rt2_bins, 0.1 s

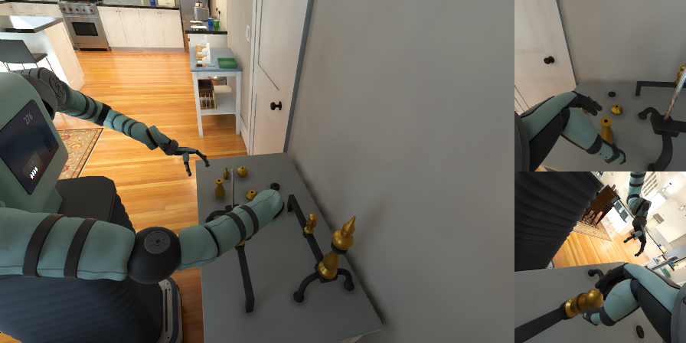R 520 -101 933, 0 1 -100, -44 90 1, 38, tips 12 14 104, 18 64 106, 3 65 105. L 425 206 950, 32 -56 -77, -87 -50 0, 73, tips 13 3 105, 18 -82 106, 3 -82 106. Base. Camera 401 -538 1552, 27 72 -64, 95 -30 6

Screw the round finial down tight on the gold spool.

0 128 128 128 128 128 128 135 129 128 128 128 128 128 128 128 128 128 128 128 128 128 128 26 128 128 128 128 128 128 128 128 128 128 128 128
